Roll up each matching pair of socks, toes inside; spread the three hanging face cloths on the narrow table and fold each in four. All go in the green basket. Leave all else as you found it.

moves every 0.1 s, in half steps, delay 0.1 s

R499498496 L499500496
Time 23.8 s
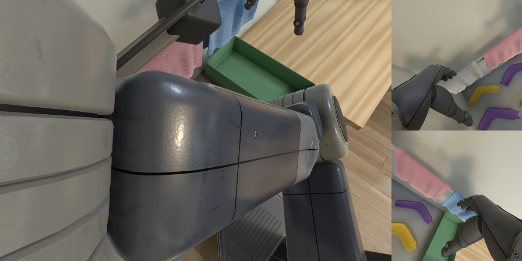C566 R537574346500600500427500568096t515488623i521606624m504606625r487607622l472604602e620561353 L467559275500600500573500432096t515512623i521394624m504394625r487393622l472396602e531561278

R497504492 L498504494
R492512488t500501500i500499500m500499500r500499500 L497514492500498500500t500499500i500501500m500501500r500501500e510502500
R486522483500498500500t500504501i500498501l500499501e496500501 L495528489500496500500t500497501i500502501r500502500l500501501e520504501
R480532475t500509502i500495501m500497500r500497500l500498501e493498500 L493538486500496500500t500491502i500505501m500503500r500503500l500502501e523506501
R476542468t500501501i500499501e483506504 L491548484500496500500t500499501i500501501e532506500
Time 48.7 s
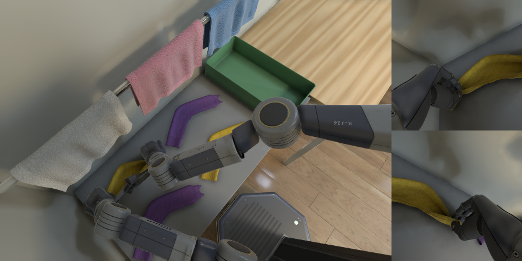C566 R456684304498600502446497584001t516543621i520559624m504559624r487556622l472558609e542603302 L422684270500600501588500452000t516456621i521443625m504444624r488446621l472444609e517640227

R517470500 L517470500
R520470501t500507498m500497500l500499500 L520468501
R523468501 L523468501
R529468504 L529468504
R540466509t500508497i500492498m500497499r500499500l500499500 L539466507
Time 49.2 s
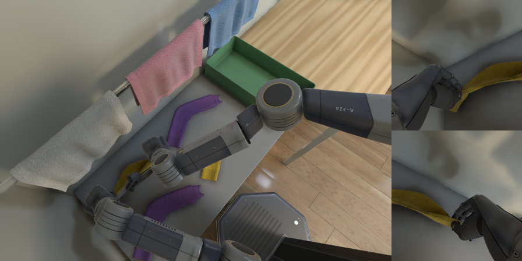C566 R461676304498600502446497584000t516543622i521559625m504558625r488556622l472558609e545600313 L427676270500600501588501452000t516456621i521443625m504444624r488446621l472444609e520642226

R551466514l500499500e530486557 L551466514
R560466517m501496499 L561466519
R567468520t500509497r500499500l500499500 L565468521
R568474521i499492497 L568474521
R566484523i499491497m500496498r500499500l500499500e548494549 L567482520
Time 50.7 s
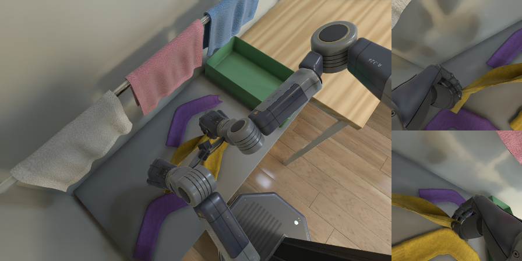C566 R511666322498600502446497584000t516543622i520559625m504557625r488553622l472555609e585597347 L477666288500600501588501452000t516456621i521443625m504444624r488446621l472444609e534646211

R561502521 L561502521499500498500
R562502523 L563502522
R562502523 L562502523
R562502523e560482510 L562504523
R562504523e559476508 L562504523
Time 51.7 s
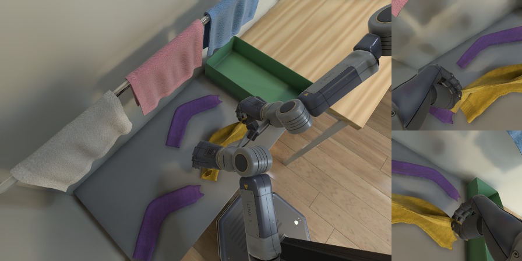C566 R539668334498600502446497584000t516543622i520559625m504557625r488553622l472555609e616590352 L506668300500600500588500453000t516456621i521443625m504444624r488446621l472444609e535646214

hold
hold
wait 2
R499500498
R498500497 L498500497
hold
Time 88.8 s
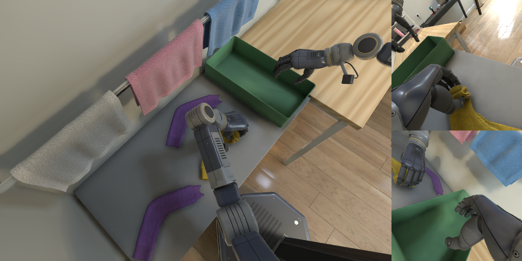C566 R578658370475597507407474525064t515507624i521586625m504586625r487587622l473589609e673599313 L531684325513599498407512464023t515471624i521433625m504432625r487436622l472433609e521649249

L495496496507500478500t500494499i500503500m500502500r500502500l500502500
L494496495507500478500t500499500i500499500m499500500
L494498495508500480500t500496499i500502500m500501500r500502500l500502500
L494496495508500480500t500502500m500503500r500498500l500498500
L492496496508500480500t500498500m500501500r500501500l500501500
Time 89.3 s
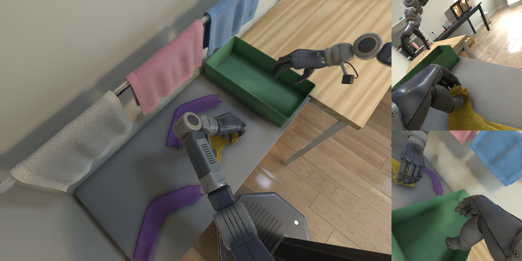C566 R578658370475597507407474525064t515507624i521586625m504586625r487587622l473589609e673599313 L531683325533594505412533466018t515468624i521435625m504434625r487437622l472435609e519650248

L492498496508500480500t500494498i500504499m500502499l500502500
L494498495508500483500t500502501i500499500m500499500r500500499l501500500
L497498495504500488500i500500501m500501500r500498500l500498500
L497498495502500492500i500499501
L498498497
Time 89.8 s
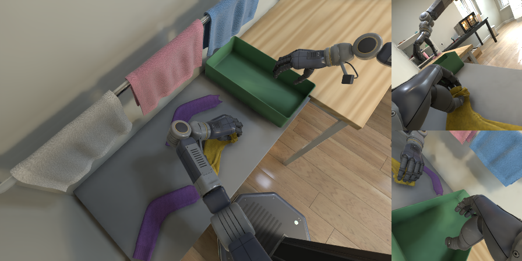C566 R578658370475597507407474525064t515507624i521586625m504586625r487587622l473589609e673599313 L529683325546588510418547468019t515470625i521436626m504435625r487436622l472434609e518650248

hold
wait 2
L497500495499500503500
L492500496
L491498494499500506500t500501500r500499500l500499500
L490496492497500509500
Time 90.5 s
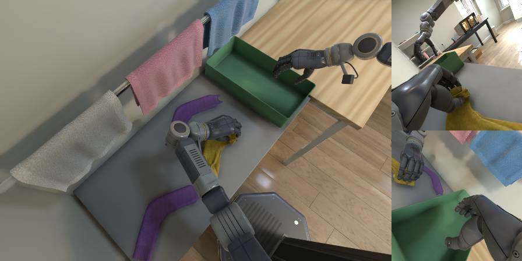C566 R578658370475597507407474525064t515507624i521586625m504586625r487587622l473589609e673599313 L528683324545589510417545468019t515470625i521436626m504436625r487436622l472434609e517650248

L488498493496500512500t500501500i500499500m500499501r500498500l501498500
L488498493495500513500t500501500r500499500
L489496495495500513500t500501500m500499500r500499500
L488496493496500515500i500499500
L488496493494500516500
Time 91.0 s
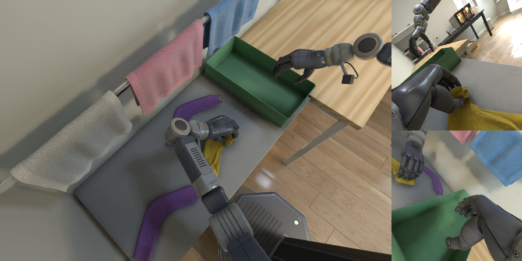C566 R578658370475597507407474525064t515507624i521586625m504586625r487587622l473589609e673599313 L525683323534594505412533466022t515472625i521435626m504435625r487434622l473432609e517650247

L490498492494500516500
L488496493495500518500
L490498492494500519500
L491498494494500519500i500501500r500501500l500501500e506496508
L494498495492500517500
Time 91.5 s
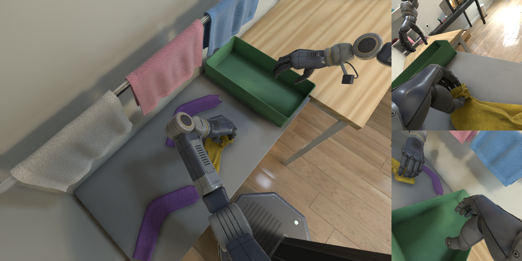C566 R578658370475597507407474525064t515507624i521586625m504586625r487587622l473589609e673599313 L521683321517599499408516464022t515472625i521434626m504434625r487434622l473432609e517649248

L495498496494500516500
L495498496496500512500
L498498497498500508500
L498498497499500506500
hold
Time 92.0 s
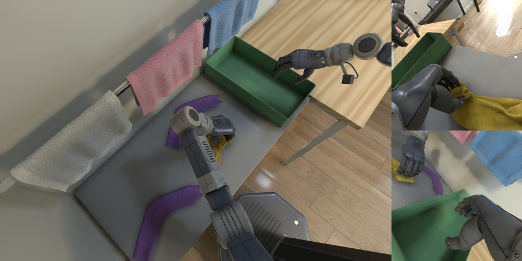C566 R578658370475597507407474525064t515507624i521586625m504586625r487587622l473589609e673599313 L519683321505600495407503464022t515472625i521435626m504434625r487435622l473433609e517649249

hold
hold
L501498497501500497500i500499500r500499500l500499500
L501498497501500494500t500502500i500498500m500498500r500497500l500497500
L501498497503500493500
L499498498503500491500t500503500i500497500m500497500r500497500l500497500
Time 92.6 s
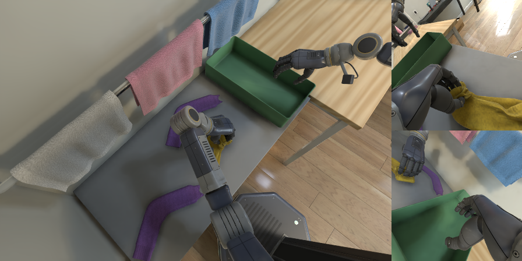C566 R578658370475597507407474525064t515507624i521586625m504586625r487587622l473589609e673599313 L519682321508600496407506464025t515473625i521434626m504433625r487432622l473430609e517649249

L499498498505500487500t500503500i500497500m500497500r500497500l500497500
L501496497505500487500t500503500i500497500m500497500
L502496496505500489500t500504500i500496500m500497500r500497500l500496500
L503498498503500491500m500497500
L503498498t500504500i500496500m500496500r500496500l500496500
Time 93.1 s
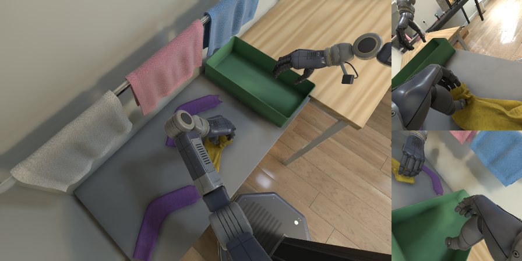C566 R578658370475597507407474525064t515507624i521586625m504586625r487587622l473589609e673599313 L520682321518598500408517465033t515477625i521429626m504429625r487429622l473426609e517649248

L504498499502500499500
L504498499t500505500i500496500m500496500r500495500l500496500
L504498499t500503500r500497500
L504498499t500504500i500496500m500496500r500496500l500496500
L504498499
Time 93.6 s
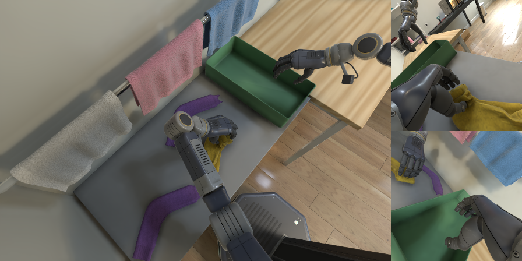C566 R578658370475597507407474525064t515507624i521586625m504586625r487587622l473589609e673599313 L521682321519598500408518465044t514482625i521424626m504424625r487423622l473421609e517649248

L504498499t501503500i500497500m500497500r500497500l500497500
hold
Lr500499500l500499500
L501498497
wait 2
L501500497499500503500
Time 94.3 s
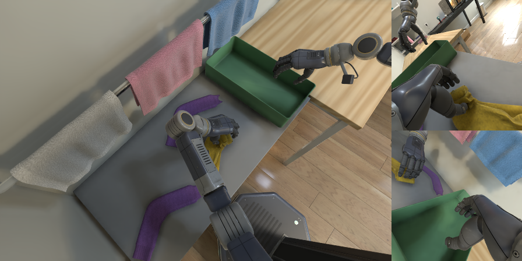C566 R578658370475597507407474525064t515507624i521586625m504586625r487587622l473589609e673599313 L522681322519598500408518465050t515486625i521421626m504420625r487420622l472418609e517649248

L503502498497500507500t500501500i500499500m500499500r500499500l500499500
L504504499496500512500
L504504499496500515500t500502500l500499500
L504502499494500516500
L504500499494500516500t500499500i500501500r500503500l500503500
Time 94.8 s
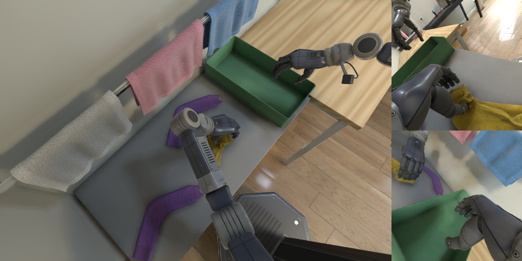C566 R578658370475597507407474525064t515507624i521586625m504586625r487587622l473589609e673599313 L522683322508600496407506464052t515487625i521420626m504419625r487419622l472417609e518649249

L501500497t500493500i500503500m500502500
Lt500496500i500504500m500503500r500503500
L495498496t500497500i500502500m500502500r500505500l500505500
L494498495t500493499i500505499m500503500r500506500l500506500
L494498495501500497500t499500500i500502500m501500500r500504500l500504500
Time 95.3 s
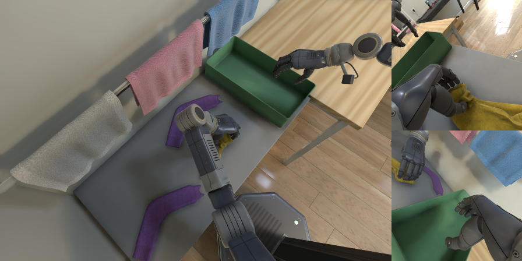C566 R578658370475597507407474525064t515507624i521586625m504586625r487587622l473589609e673599313 L522683322504600494407502464045t515482625i521423626m504422625r487424622l472422609e518649249

L494498495t500496500i500504500m500502500r500504500l500504500
L494498495t500499500m500503500r500501500l500501500
L492498496501500497500t500497500i500503500m500505500r500501500l500501500
L489498495504500492500i500502500m500505500
L488498493507500488500t500497500i500503500m500501500r500504500l500504500
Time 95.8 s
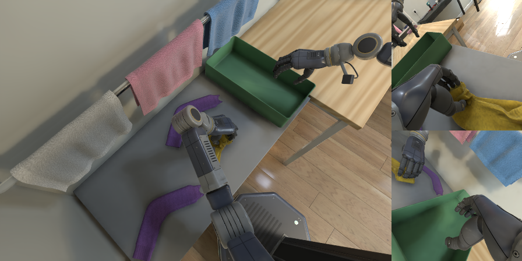C566 R578658370475597507407474525064t515507624i521586625m504586625r487587622l473589609e673599313 L520683321507600495407505464036t515478624i521428626m504426625r487428622l472426609e517649249

L484496491507500485500t500499500i500502500m500503500r500501500l500501500
L484496491506500484500t500496499i500503499m500501499r500505500l500505500
L484496491504500485500t499500500i500500499m500502500r500499500l500499500
L484496491505500487500t500501500i500499500r500498500l500498500
L484496491505500487500
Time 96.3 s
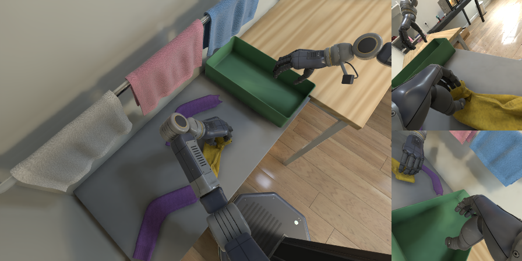C566 R578658370475597507407474525064t515507624i521586625m504586625r487587622l473589609e673599313 L516682320522598502409521465030t515476624i521431625m504430625r487430622l472428609e515649247

L484496491504500488500t500502500i500498500m500499500r500498500l500498500
L485496493505500489500i500499500
L485496493503500491500
L485496493
L487498492499500503500t500499500r500502500l501502500
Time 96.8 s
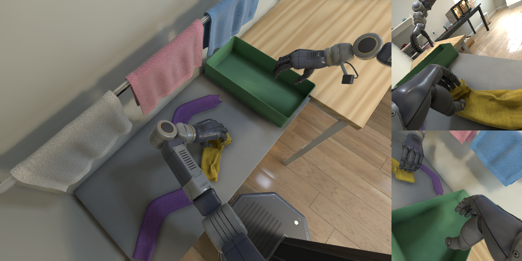C566 R578658370475597507407474525064t515507624i521586625m504586625r487587622l473589609e673599313 L512681318531595505411530466034t515478624i521429625m504429625r487428622l472427609e512648247

L490500492499500506500t500495500i500502500m500501500r500505500l501505500
L491500494499500506500t500500501i500499500m500499500r500501500l500501500
L492498496498500504500t500496500i500502500m500501500r500504500l500504500
L495498496498500504500t500502500i500501500r500498500l500497500
Li500501500
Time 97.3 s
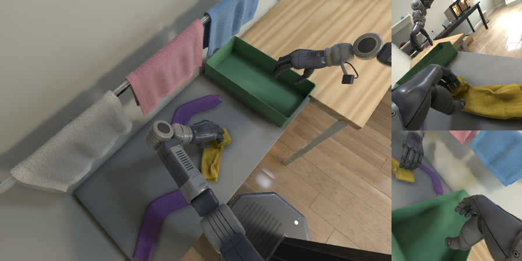C566 R578658370475597507407474525064t515507624i521586625m504586625r487587622l473589609e673599313 L509681317527596503410526465030t515475625i521430625m504429625r487432622l472430609e511648247

Lt500502500
hold
hold
L498498497499500503500m500501500l500501500
L497498495497500507500t500499500m500499500r500502500l500503500
L495498496496500512500t500494499i500502500m500501500r500505500l500506500
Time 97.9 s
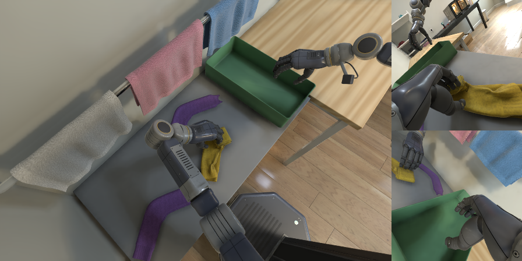C566 R578658370475597507407474525064t515507624i521586625m504586625r487587622l473589609e673599313 L509681317524597502409523465031t515476624i521430625m504430625r487430622l473428609e511648247

L495500496496500515500t500498500m500502500r500501500l500501500
L494500495494500519500t500496499m500501500r500504500l500503500
L493500493493500522500t500501500m500502500r500498500l500498500
L491500494491500523500m500501500
L492500496490500521500
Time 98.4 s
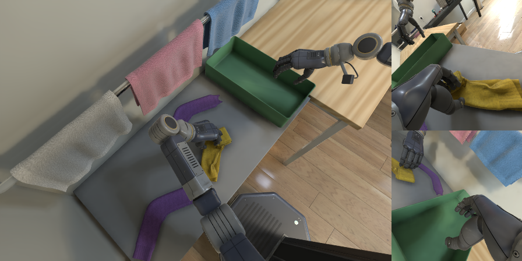C566 R578658370475597507407474525064t515507624i521586625m504586625r487587622l473589609e673599313 L506682316508600496407506464026t515473624i521432625m504432625r487433622l472431609e512648247

L492500496492500520500
L494502495493500522500
L497504495495500521500
L497502495494500516500
L497502495495500513500
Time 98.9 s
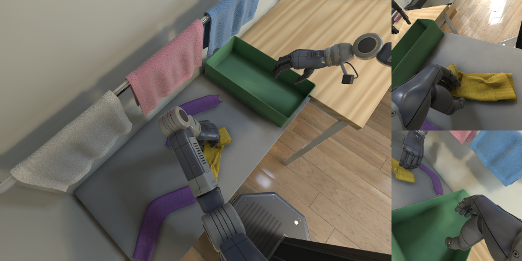C566 R578658370475597507407474525064t515507624i521586625m504586625r487587622l473589609e673599313 L504682315487598488408483464027t515474624i521432625m504432625r487431622l472430609e512648248

L498502497497500509500
hold
L499498498
hold
hold
L498494497502500496500
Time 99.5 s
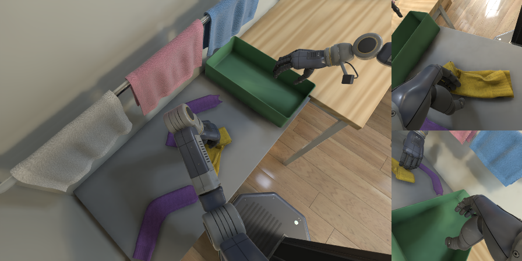C566 R578658370475597507407474525064t515507624i521586625m504586625r487587622l473589609e673599313 L503683315483597486409479465027t515474624i521432625m504432625r487431622l472430609e512648248

L497490495503500493500
L495486496505500489500
L495482496505502487500t500503500i500498500m500498500r500498500l500497500
L498480497506502481500
L503480498509500477500t500505500i500496500m500495500r500496500l500496500
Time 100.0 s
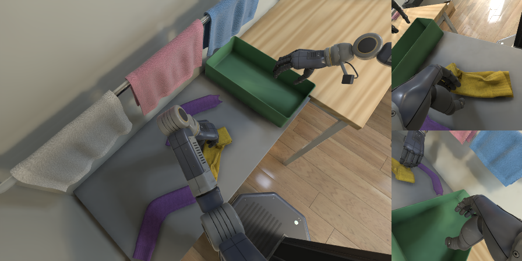C566 R578658370475597507407474525064t515507624i521586625m504586625r487587622l473589609e673599313 L503679314492599490407489465029t515475624i521431625m504431625r487430622l472428609e511647248

L507484500508500480500
L511492502506500484500t500504500i500496500m500496500r500496500l500496500
L517498503504500488500t500503500i500496500m500497500
L523502506503500491500t500504500i500496500m500496500r500496500l500496500
L526504506503498493500t500504500i500496500l500497500
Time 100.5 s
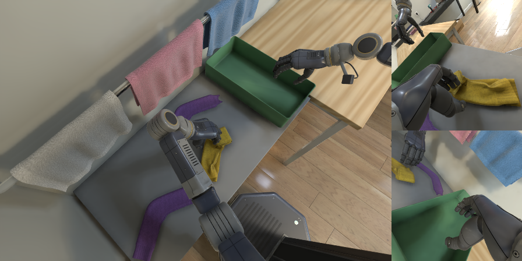C566 R578658370475597507407474525064t515507624i521586625m504586625r487587622l473589609e673599313 L506677316508600496407506465040t515481624i521426625m504425625r487425622l472423610e511647248

L526506506503500493500t500504500i500496500m500496500r500496500l500496500
L523508506
L518510505502500496500t501502500r500497500l500498500
L514514503500500500500m500499500
L510520500499500503500t500502500i500499500l500499500
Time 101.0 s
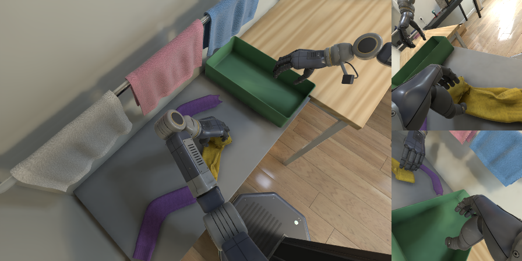C566 R578658370475597507407474525064t515507624i521586625m504586625r487587622l473589609e673599313 L513680318512599497407511465049t515485624i521421625m504421625r487420622l472418610e514648248

L507520500499500506500
L504516499499500506500t500499500i499500500r500502500l500502500
L503508498t500494500i500503500m500501500r500506500l500506500
L501502497t500496500m500503500r500504500l500502500
Li500501500m500501500r500505500l500504500
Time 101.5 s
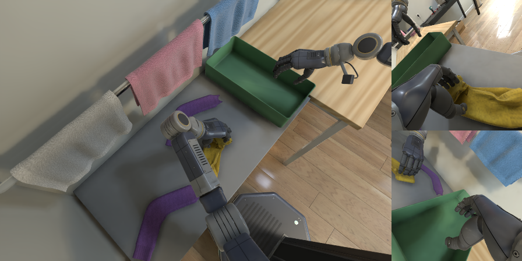C566 R578658370475597507407474525064t515507624i521586625m504586625r487587622l473589609e673599313 L514684319509599496407507464047t515483624i521422625m504421625r487423622l472422610e515649247

Lt500494500i500503500m500503500r500504500l500504500
L501500497498500501500t500501500i500501500
Lt500497500i500503500
Li500503500m500503500r500502500l501502500
Lt500496500i500505500m500505500r500504500l501504500
